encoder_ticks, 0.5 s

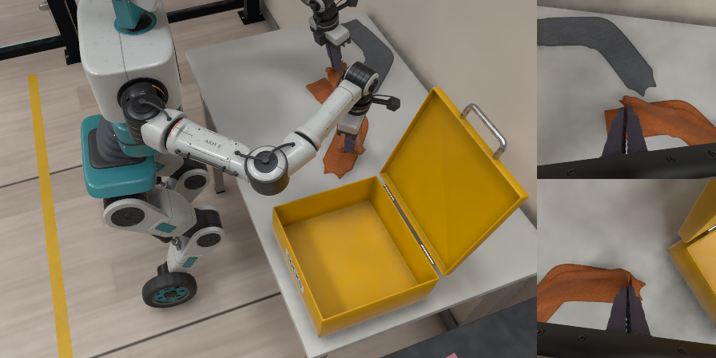R joints 89 47 -77 81 -91 98 -108, 544 -294 95, 6 6 -100, -62 -78 -8, 3. L joints 107 3 -110 58 -79 74 -108, 623 16 97, 28 0 -96, 31 -95 8, 4. Torso joints 263. Base. Camera 110 -1053 1107, 16 57 -81, 96 -27 0
3065,2587,1173,2974,1010,3160,822,3,3264,2077,798,2708,1153,2890,821,4,263,0,0,2048

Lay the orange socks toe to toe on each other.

2979,2645,1152,3090,979,3073,873,3,3208,2116,769,2766,1181,2840,823,4,262,0,0,2048
